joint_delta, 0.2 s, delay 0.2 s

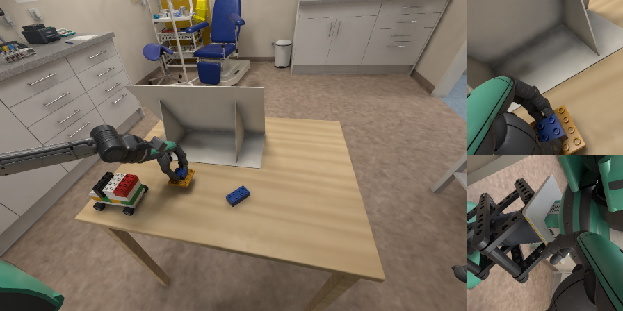R joints 52 61 -22 133 135 -107 -106, 270 -159 240, 5 47 -88, -99 11 0, 76, tips 15 1 124, 24 92 125, 6 92 125, -10 40 66, -21 39 60. L joints 54 92 -61 118 64 -36 48, 492 348 63, 3 -22 -98, -100 -9 -1, 26, tips 15 -25 124, 23 -66 125, 6 -65 125, -10 -43 56, -22 -42 51. Torso joints 180. Base. Head 20 32. Camera 174 31 490, 68 29 -68, 34 -94 -7

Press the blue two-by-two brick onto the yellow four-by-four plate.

R499501501501500500500501t500500500i500500500m500501500r500500500l500500499 L546577485522611506416485t502469490i499514495m500515493r500500500l500500500 B500500500 E499500
